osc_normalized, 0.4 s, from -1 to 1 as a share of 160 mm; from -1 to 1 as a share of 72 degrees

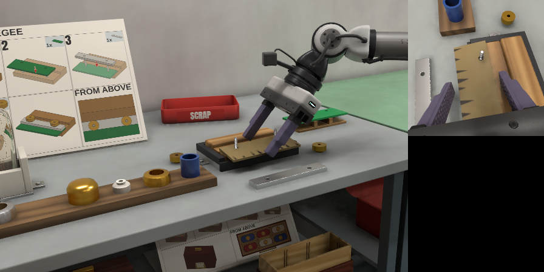R 667 219 843, -5 64 -77, 96 23 13, 68. Base. Camera -120 494 1128, 93 -20 -31, -22 -97 -5

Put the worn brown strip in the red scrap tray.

[0.001, 0.001, 0.000, 0.000, 0.000, 0.000, 0.24, 0.000, 0.000, 0.000]
